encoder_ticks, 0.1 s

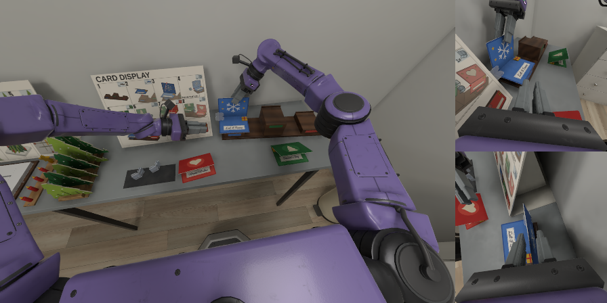R joints 98 21 77 40 -18 -94 140, 682 -137 145, 3 54 -84, 99 -12 -5, 24. L joints 128 21 23 99 76 -49 55, 547 19 127, 16 -91 -38, -99 -16 -4, 12. Torso joints 693. Base. Camera 120 -12 576, 55 -9 -83, -16 -99 0
3161,2288,2920,2499,1844,983,3638,24,3505,2282,2307,3175,2907,1492,2673,12,693,0,0,2048

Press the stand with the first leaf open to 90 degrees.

3177,2298,2920,2499,1857,959,3647,24,3505,2282,2307,3175,2907,1493,2672,12,693,0,0,2048
